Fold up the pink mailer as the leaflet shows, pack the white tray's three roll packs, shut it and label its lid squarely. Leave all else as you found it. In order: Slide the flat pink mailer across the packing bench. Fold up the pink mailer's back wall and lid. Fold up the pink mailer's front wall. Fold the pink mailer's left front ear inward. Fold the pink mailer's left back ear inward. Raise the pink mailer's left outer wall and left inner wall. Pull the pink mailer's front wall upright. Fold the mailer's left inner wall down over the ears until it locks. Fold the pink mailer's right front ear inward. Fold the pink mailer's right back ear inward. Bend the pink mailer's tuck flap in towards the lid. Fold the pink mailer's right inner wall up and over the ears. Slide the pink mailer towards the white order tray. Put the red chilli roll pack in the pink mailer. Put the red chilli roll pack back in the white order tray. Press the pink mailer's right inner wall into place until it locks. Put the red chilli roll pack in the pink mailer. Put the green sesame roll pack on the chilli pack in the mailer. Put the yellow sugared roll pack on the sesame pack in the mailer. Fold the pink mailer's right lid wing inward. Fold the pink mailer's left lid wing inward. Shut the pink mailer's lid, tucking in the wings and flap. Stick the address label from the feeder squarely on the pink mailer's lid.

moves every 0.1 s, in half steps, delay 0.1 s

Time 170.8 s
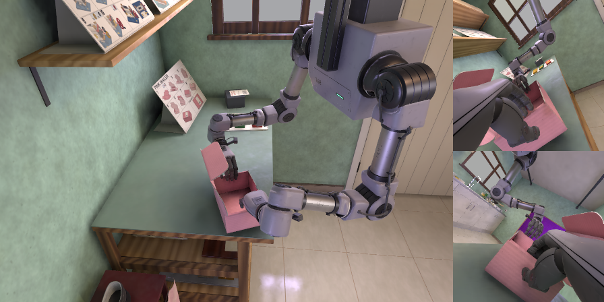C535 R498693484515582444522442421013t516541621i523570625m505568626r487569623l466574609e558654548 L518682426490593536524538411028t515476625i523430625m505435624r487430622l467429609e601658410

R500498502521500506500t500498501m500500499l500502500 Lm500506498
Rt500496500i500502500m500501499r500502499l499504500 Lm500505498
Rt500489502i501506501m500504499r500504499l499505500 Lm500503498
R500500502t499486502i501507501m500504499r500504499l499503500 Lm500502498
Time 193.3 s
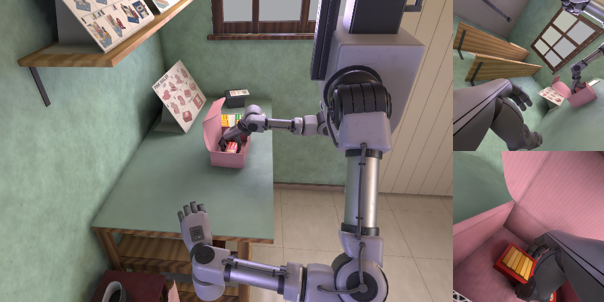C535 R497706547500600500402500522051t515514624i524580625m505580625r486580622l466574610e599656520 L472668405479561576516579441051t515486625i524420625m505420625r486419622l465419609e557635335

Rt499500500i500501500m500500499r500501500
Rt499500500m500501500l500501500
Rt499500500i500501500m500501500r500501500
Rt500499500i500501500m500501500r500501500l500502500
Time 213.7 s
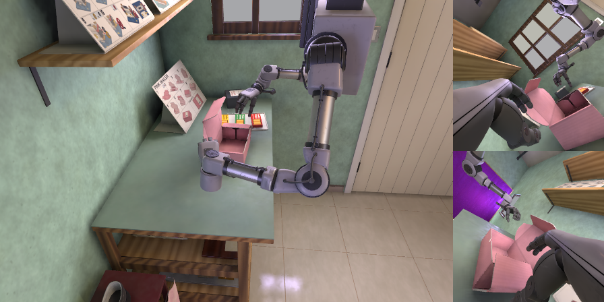C535 R516678590465583456447444436086t515496624i525597626m505598625r489540566l473537560e624640619 L481670495495568573502573432039t515480625i523425626m505425625r487426622l466427609e555639413

R503524503483466511500t500504501i500499500m500498500 L543514565477526500500t500495499i500504500m500502500
R501526502484466510500t500502500i500501500m500499500 L541516566477526502500t500498500m500503500r500502500
R499532498484466508500t500503500i500498500m500497500 L540516569477526502500t500496499m500502499
R495544487484466508500i500499500m500497500 L539518567477526502500t500501500m500501500
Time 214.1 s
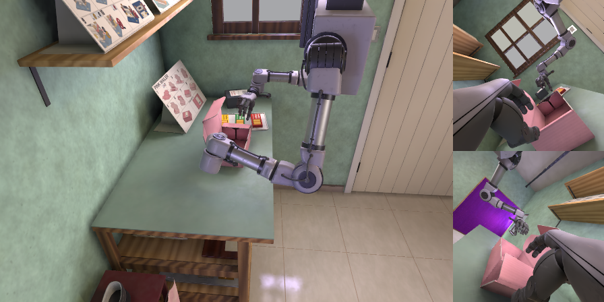C535 R517683590472575440468434433075t515503625i525592626m505592625r489540566l473537560e613644619 L490674508507579561487561422032t515476624i523429626m505429625r487430622l467429609e556650431

R489558474485466505500t500509500i500496500m500495500r500500497l500500498 L538522563475524503500t500501500m500501500
R488554466487470505500t500501500i500499500m500499500r500500499l500501500 L534528552472520504500
R489524470t500502500m500498500 L522534537470512506500
R495502481499494498500t500496500i500499500m500501500r500500502l500500501 L512546521470506506500
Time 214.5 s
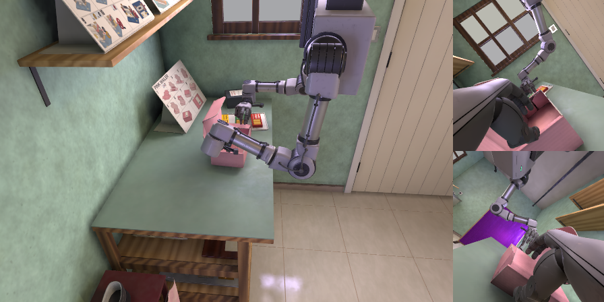C535 R515692585482567428484426435065t515509625i524589626m505588625r489540564l473538559e595650610 L497678519513587547475548416031t515476624i523430625m505430625r487430622l467429609e559657457

Ri500499500 L508560510477504506500
L501568504484502504500i500501500r500502500l500502500
L500570500491500503500t500495500i500503500m500501500
L500558500t500499500i500501500r500501500l500501500
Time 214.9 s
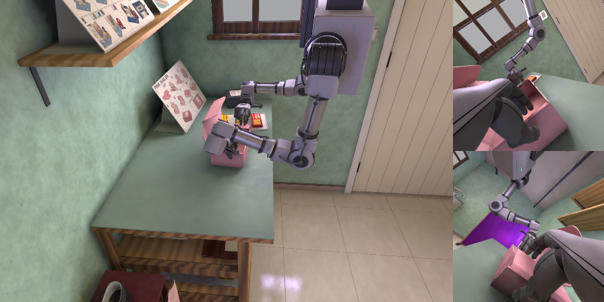C535 R515692583484567427485426435068t515505625i524588626m505589625r489540566l473538560e593651608 L499692521511594531470533410031t515476624i522431625m505430625r487431622l467430609e561658471

L502532499496500501500t500498500i500502500l500501500
Li500501500m500501500
R500500500 Lm500501500
Lt500498500i500503500m500503500r500503500l501503500
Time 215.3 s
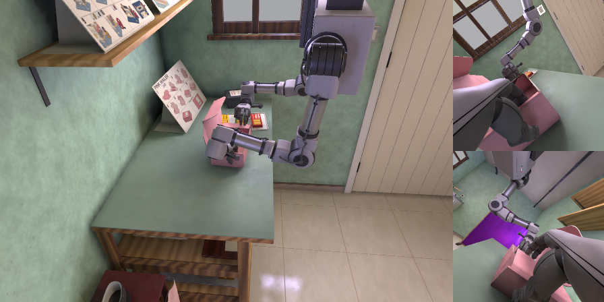C535 R515693583484567427485426435069t515505625i524588626m505589625r489540566l473538560e593651608 L499698521510595529470531410027t515474624i522433625m505431625r487431622l467431610e562658473

L500500500t500495500i499505500m500505500r500505500l501505500
Li499506500l501505500
Lt500496500i499506500m500505500r500505500l501506500
Lt500496500i499506500m500505500r500505500l501506500
